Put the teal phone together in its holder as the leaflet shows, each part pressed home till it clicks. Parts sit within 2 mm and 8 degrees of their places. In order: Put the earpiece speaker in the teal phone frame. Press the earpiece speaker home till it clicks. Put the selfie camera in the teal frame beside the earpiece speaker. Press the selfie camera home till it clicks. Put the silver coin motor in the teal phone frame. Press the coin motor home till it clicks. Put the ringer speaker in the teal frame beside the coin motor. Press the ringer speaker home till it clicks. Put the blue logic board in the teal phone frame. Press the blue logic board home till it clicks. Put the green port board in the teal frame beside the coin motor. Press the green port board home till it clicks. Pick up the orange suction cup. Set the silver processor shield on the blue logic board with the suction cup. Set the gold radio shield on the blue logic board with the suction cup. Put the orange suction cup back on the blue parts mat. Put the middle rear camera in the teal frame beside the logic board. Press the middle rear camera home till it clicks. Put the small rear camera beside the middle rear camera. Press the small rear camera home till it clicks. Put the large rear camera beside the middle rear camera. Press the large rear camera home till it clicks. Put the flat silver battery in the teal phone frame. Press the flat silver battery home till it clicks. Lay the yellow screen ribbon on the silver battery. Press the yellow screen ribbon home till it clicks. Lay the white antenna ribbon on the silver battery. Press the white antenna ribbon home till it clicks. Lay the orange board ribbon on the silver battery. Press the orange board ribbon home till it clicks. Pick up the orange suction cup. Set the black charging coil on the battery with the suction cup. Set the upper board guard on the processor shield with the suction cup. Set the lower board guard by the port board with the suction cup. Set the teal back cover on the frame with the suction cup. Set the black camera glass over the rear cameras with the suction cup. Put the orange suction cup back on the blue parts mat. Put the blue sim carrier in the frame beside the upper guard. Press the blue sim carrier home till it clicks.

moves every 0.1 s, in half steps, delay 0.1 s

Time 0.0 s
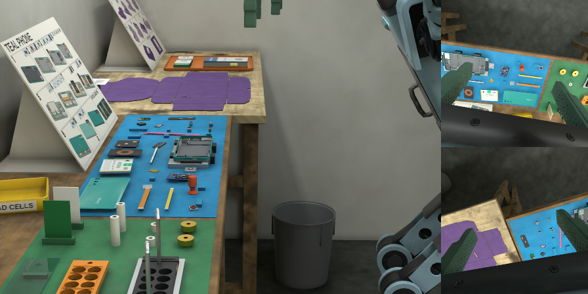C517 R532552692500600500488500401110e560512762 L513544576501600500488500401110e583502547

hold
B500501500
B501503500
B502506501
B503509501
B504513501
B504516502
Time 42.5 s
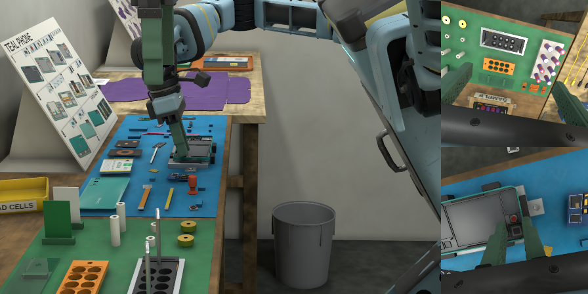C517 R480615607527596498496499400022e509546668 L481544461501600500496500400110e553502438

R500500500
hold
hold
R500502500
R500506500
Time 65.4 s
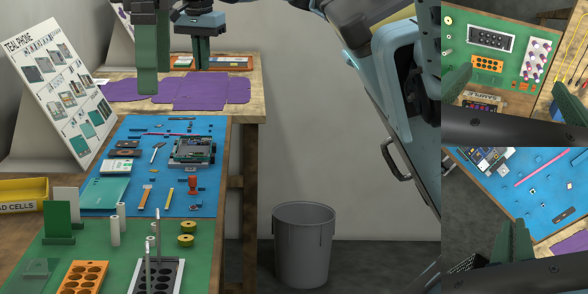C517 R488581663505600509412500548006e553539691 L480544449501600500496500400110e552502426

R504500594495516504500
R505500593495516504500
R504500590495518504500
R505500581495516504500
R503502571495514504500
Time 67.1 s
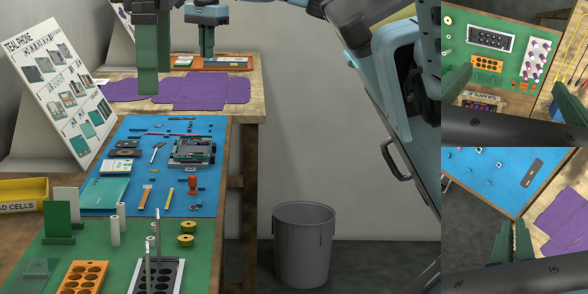C517 R489582699500600500426500567006e563545695 L480544449501600500496500400110e553503425

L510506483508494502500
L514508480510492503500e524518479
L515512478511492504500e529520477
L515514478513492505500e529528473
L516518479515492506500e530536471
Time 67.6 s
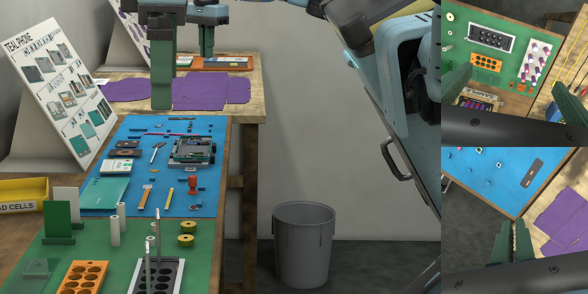C517 R489581699500600500426500567006e563545695 L484546444497600508503508400110e558507420

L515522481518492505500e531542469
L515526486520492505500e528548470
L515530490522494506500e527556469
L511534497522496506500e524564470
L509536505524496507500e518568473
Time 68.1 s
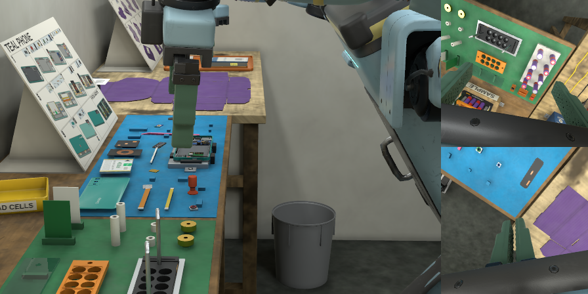C517 R489582699500600500426500567006e563545695 L488553439490596525509526404110e566520412

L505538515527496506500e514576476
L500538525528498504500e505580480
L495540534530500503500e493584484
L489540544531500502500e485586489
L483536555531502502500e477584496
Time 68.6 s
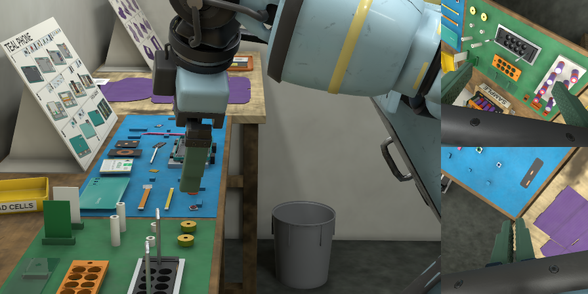C517 R489581699500600500426500567006e563545695 L488563445485586548509550414110e569541406

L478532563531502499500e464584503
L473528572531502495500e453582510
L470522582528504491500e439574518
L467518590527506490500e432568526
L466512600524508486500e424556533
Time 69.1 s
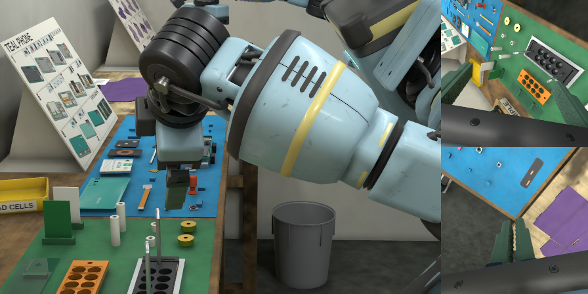C517 R489582699500600500426500567006e563545695 L482572463489569571510572431110e557563407

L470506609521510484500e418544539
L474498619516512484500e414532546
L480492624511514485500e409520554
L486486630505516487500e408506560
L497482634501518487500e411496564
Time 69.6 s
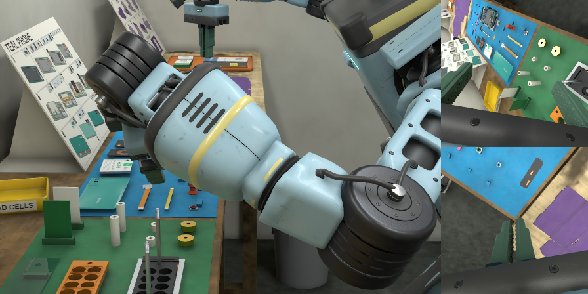C517 R489581699500600500426500567006e563545695 L474572494506557582514581443110e534574419

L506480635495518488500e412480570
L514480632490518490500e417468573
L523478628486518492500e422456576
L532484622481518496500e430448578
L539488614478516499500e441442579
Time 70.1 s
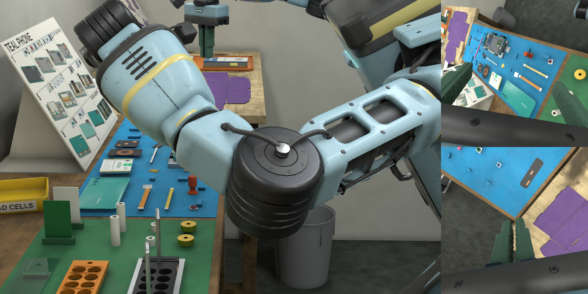C517 R489582699500600500426500567006e563545695 L477567530526561575512575435110e510568439

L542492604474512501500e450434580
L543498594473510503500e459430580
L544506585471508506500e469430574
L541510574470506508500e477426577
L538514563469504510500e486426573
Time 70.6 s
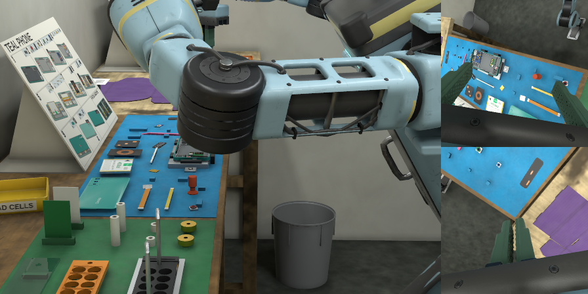C517 R489582699500600500426500567006e563545695 L488566558533578554502556417110e497550461

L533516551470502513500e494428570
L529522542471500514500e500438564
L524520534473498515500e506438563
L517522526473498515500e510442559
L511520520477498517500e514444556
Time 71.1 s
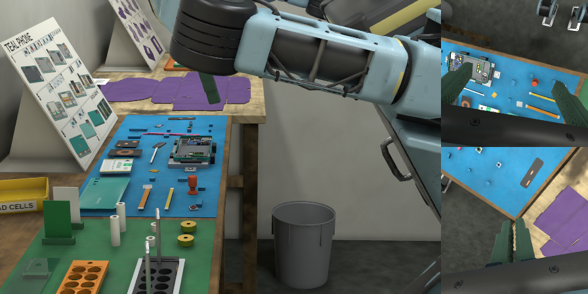C517 R489582699500600500426500567006e563545695 L497571571524593528496530405110e496531480

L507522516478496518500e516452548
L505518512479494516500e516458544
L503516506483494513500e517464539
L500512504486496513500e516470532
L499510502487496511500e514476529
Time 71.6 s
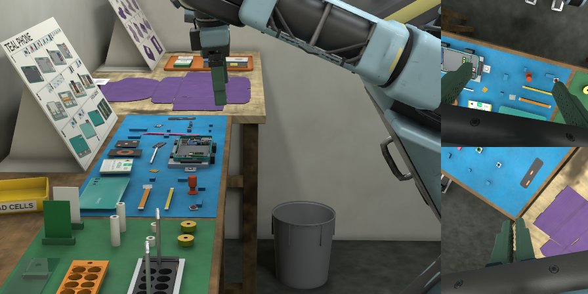C517 R489582699500600500426500567006e563545695 L499577575509599509497510400110e500519493

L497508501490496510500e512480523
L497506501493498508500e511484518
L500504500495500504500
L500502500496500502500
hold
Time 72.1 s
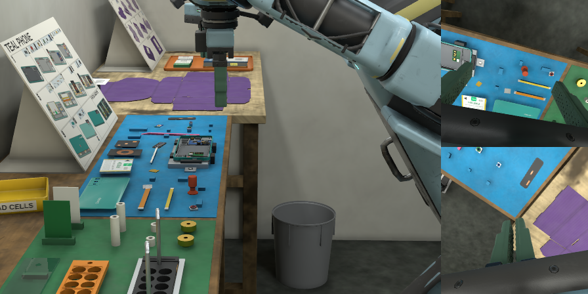C517 R489582699500600500426500567006e563545695 L498579576501600501499501400110e503514498

hold
hold
B500503500
B500509500
B500516500
B500519500
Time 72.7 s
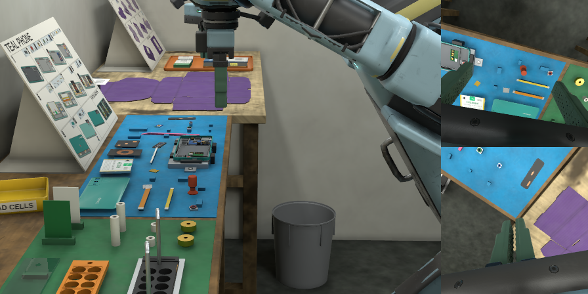C517 R489582698500600500426500567006e563545694 L498579574500600499499499400110e503514497

B500515500
hold
hold
hold
hold
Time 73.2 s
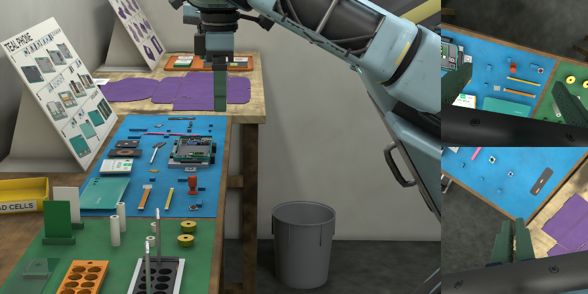C517 R489581692500600500426500567006e563545688 L498579568500600500499500400110e503514491

hold
hold
hold
R500500500500500500513
R499500495500498500500 L501494498
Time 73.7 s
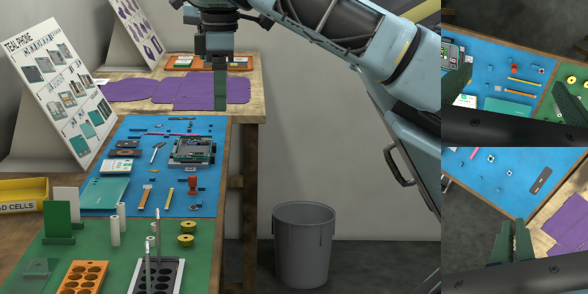C517 R489582692500600500426500567006e563545688 L498579568500600500499500400110e503514492

R499500486501496498500 L499484493
R496500466504492498500 L499474477
R495500444505486496500 L498470455
R493498427506482494500 L498478430
R494498418507480495500 L496490410e506490413
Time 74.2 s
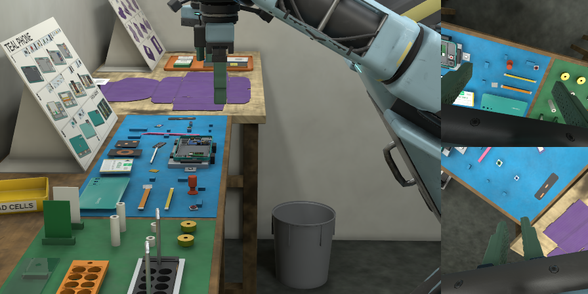C517 R488582685502600502422500563019e562545688 L498574563500600500500500400110e503512486

R493500415507480495500 L495498403e510494406
R493500415507480495500 L498498402e513500404
R492502417507480495500 L496500401e518506404
R492502417507478495500 L496500401e522510404
R493510415507478495500 L496500401e525518408
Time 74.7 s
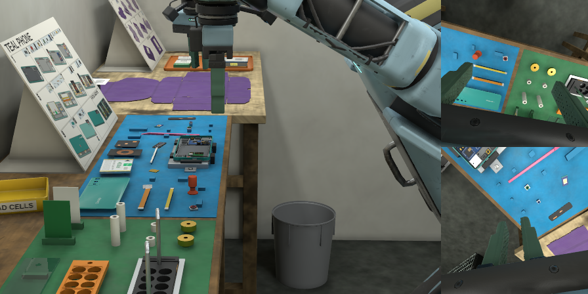C517 R487582662505599511412500547019e553541685 L497573537500600500499500400110e507511461

R493518415509480496500 L496500401e521538406
R492534417509480496500 L496502401e526542409
R490546416509478496500 L496502401
R493556415508478498500e442494465 L496500401
R493560415508480498500 L497502404
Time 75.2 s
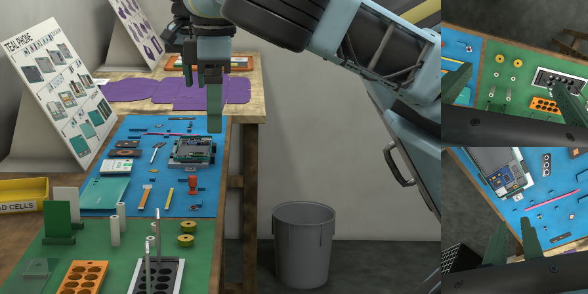C517 R485589639506598521404500528019e539539678 L496573510500600500499500400110e515519435

R492560417508480498500 L499508409
R493562420508480498500 L497516420
R493562432507482499500 L496524447
R496558447504486500500 L499526474
R497548468502492501500 L500520491499500502500
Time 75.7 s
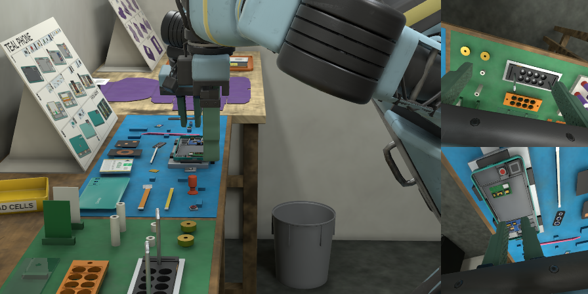C517 R483603619504596529401501511019e522541665 L495575489500600500499500400110e527528418

R498536487 L501512498
R499522497
R500510500500500500500
R500504500
hold
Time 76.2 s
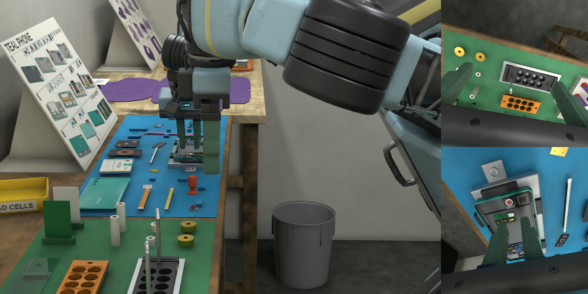C517 R483614614502595531400500506019e518545662 L495579487500600500499500400110e527530417

hold
hold
R500504500
R502510501e500498500
R502512501
R500510500497498501500
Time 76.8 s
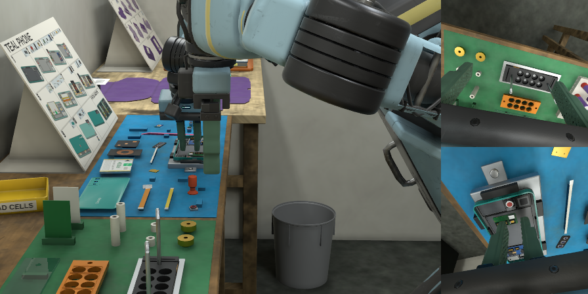C517 R483615613502595531400500506019e518545662 L495579487500600500499500400110e527530417

hold
R502504501
hold
hold
R500500500500500500497
hold
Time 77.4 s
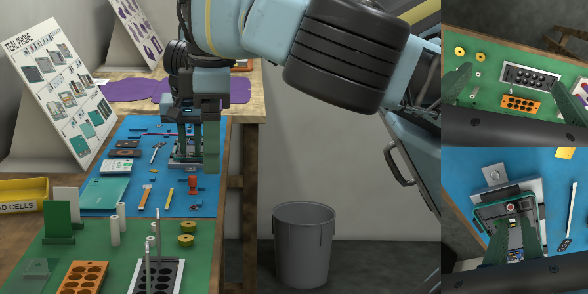C517 R483616614502596529400500505019e519545662 L495579487500600500499500400110e527530417

R500502500500500500497
hold
R500500500500500500497
hold
R500500500500500500497
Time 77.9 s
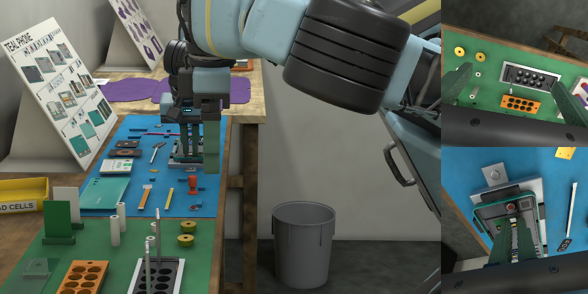C517 R483616614502596529400500505009e519545662 L495579487500600500499500400110e527530417

hold
hold
R500494500
R500488496
R504486484
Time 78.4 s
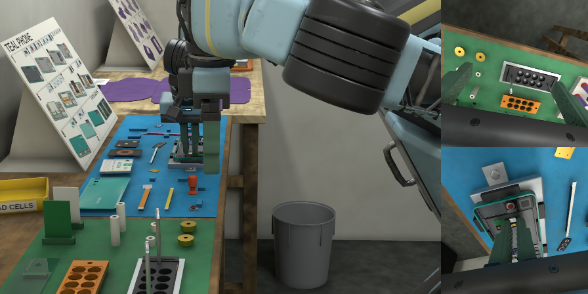C517 R483616614501596529400500505008e519545662 L495579487500600500499500400110e527530417

R510486471500498500500
R512492467
R509498473500498500500
R505502487
R502502497
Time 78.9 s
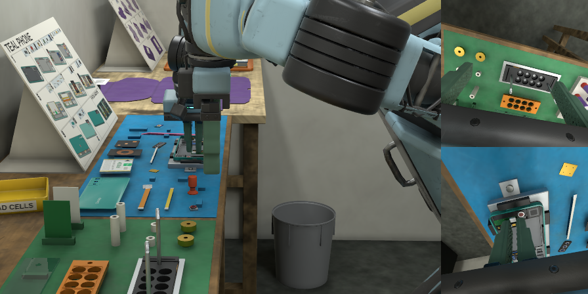C517 R485613607501596530400500503008e516544659 L495579487500600500499500400110e527530417

hold
hold
R499506497500498500500
R499510497
R501510498
R500508500
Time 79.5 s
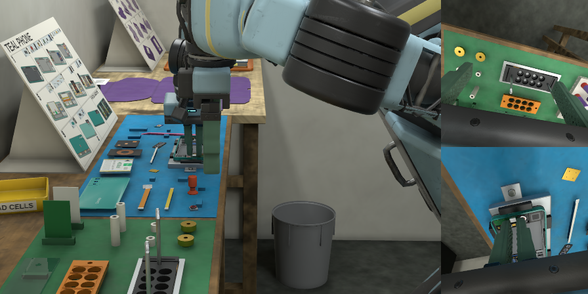C517 R485615606501596529400500503008e515545658 L495579487500600500499500400110e527530417

R500504500501498498500
R500502500
R498500499500500500500
R498500499500500500504
hold
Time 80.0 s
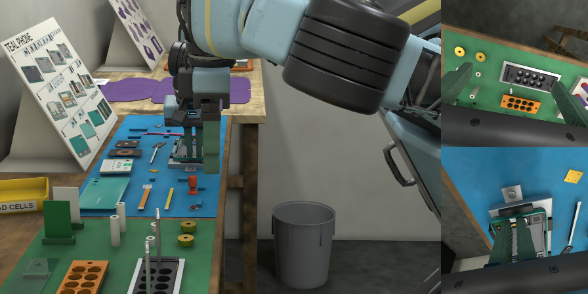C517 R485616606501595530400501502009e515546658 L495579487500600500499500400110e527530417

R500500500
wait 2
R500498500
R502496501497500501500
R504496500487502502500
R509500500478502502500
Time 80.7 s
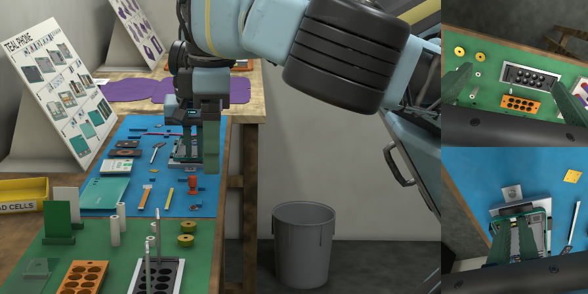C517 R485615606501596528400500502012e515545658 L495579487500600500499500400110e527530417

R511502501474500501500
R511504501472500500500e539506541
R511504501472502500500
R508502502474502501500
R506502501483500502500
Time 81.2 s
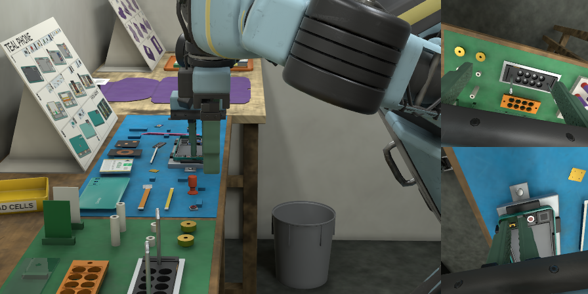C517 R488616606500600506400500503012e525547669 L495579487500600500499500400110e527530417

hold
hold
R500500500500500500488
hold
hold
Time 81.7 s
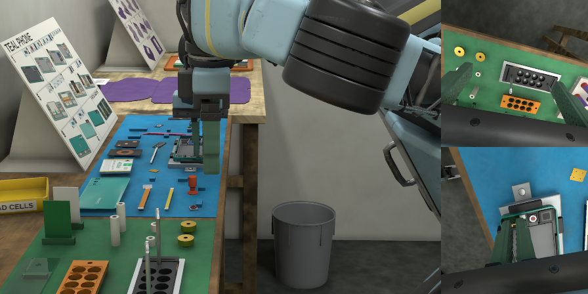C517 R489616607499600499400499503000e528549672 L495579487500600500499500400110e527530417

hold
hold
R500504500
R500508500
R500512500
R500516500
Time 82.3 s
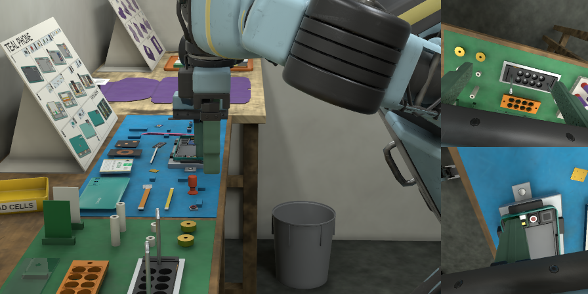C517 R489616607499600499400499503000e528549672 L495579487500600500499500400110e527530417

R500524500
R500528500
R500528500
R500526500
R500514500
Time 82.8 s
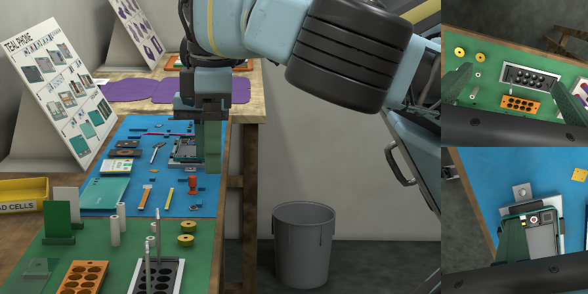C517 R489617607498600499400498503000e528549672 L496579487500600500499500400110e527530417

R500500500
R500488500
R500478500500500500524
R500472500
R500474500
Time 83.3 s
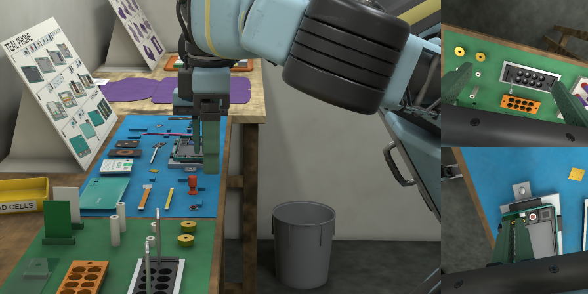C517 R489614607500600499400500503012e529549672 L495579487500600500499500400110e527530417

R500484500
hold
hold
hold
R499494497
R499484493500504500500
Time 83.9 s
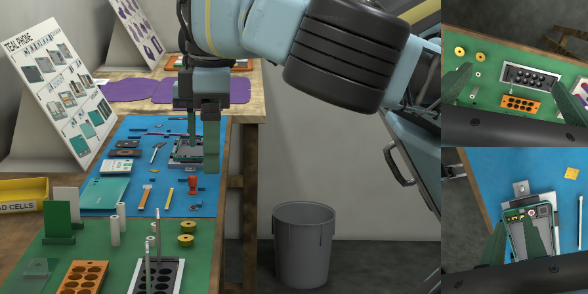C517 R489611607499600499400500503024e529547672 L495579487500600500499500400110e527530417

R497474473500514500500e480478482
R497470448500526500500 Le502494501
R493478423500538500500
R492490405501546498506
R494498398501548498500
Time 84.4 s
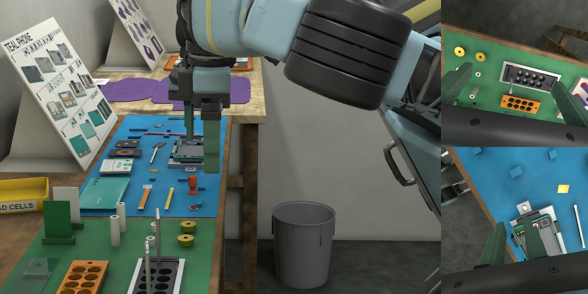C517 R488605593500600499403500526024e522542665 L496579487500600500499500400110e527529417

R494500398500550500500
R495508403500548500500
R495516412498544499500e457500425
R495522440497530501500
R497526468499516502500
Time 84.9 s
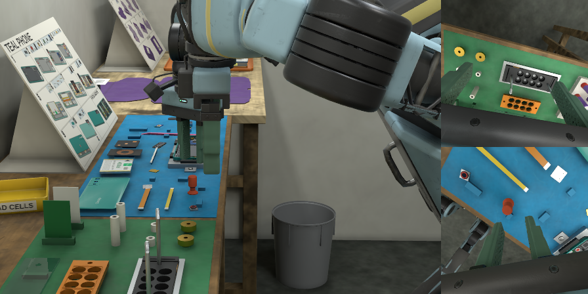C517 R486607568501600500423501564030e506542643 L495579487500600500499500400110e527529417

R498522487
R499514497500502500500
hold
hold
hold
R502510501
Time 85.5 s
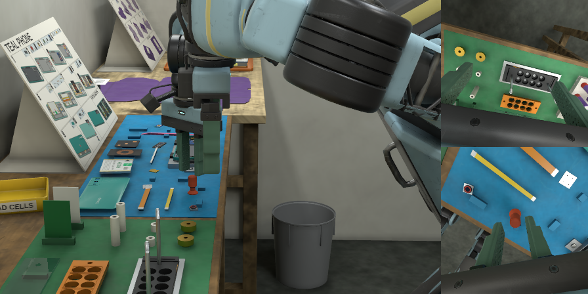C517 R486611565500600500426501568030e504544639 L495579487500600500499500400110e527530417

R502520501
R499524502
R499522502
R499518502
R500514500
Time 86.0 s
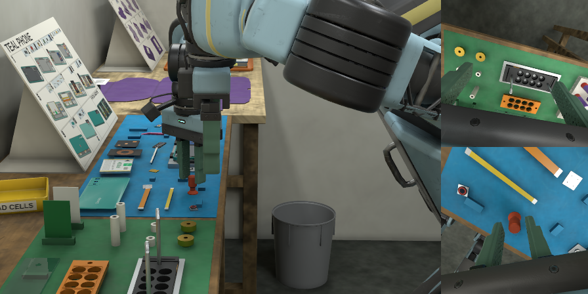C517 R486616566501600500426501567030e504546639 L495579487500600500499500400110e527530417

hold
hold
R500500500500500500470
hold
hold
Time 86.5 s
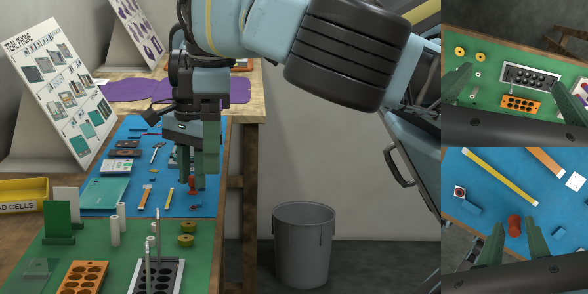C517 R486617566501600499426501568022e504547639 L495579487500600500499500400110e527530417

hold
hold
hold
R500494500
R499488502
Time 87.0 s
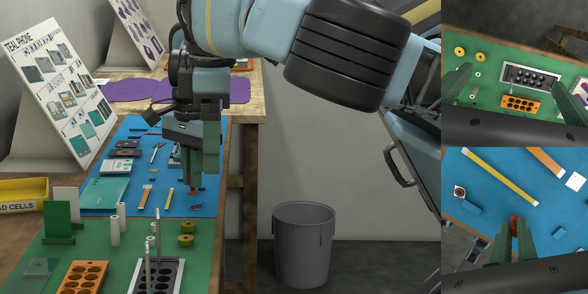C517 R486617566501600500426501568010e504547639 L495579487500600500499500400110e527530417

R490482506
R474482513
R451486525
R432494535
R428500537e503500506
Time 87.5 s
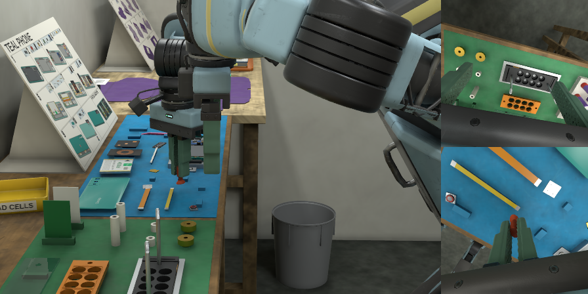C517 R478613570501600499426501568010e504546640 L496579487500600500499500400110e527530417

R435502534e500500500
R455500523
R478500510
R491498504
hold
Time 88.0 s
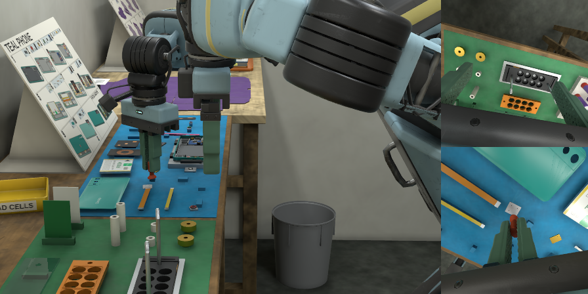C517 R465613576500600499426501568010e505547641 L495579487500600500499500400110e527529417

hold
hold
R496508495500498500500
R492516491
R490516490
R491512492
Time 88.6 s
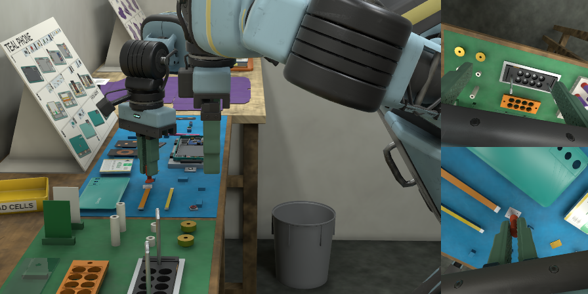C517 R464616575501600500426501567010e504548640 L495579487500600500499500400110e527529417

R495508497
R498506499
R500508500
R500510500
R500512500
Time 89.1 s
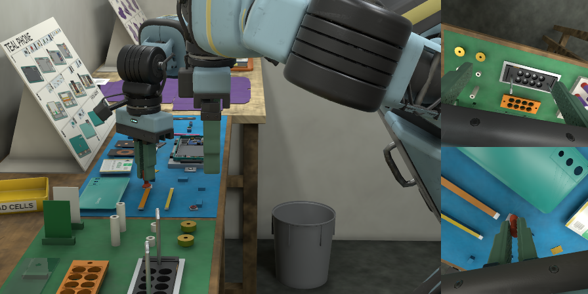C517 R463617574500600500426500567010e503549638 L496579487500600500499500400110e527529417

R500514500
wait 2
R500504500
R500494500
R500478500
R501464498
R502474501
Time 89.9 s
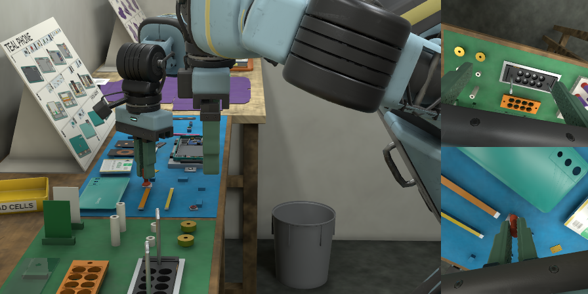C517 R463615574500600499426501567010e503548638 L495579487500600500499500400110e527530417

hold
R500500500
hold
R500498500500498500500
R500492500
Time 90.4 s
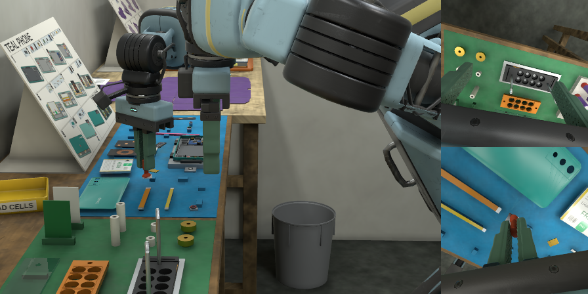C517 R463612574500600500426501567010e504546639 L495579487500600500499500400110e527529417

R503484506500494500500
R512474528500478500500
R522468550500460500500
R532478573500448500500e538486567
R538492591500444500500e550496582
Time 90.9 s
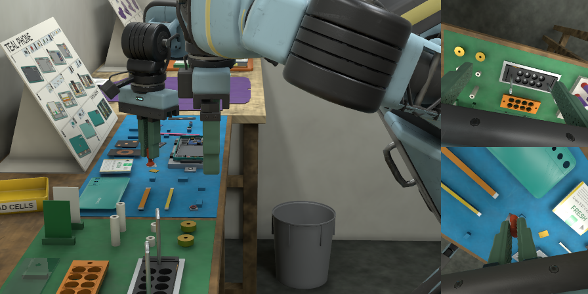C517 R466607580500600499415500553010e507544644 L495579487500600500499500400110e527529417

R541500597501442498500e558500584
R541500597501440498500
R541500597500440500500
R542500595500442500500
R541500597501442498500
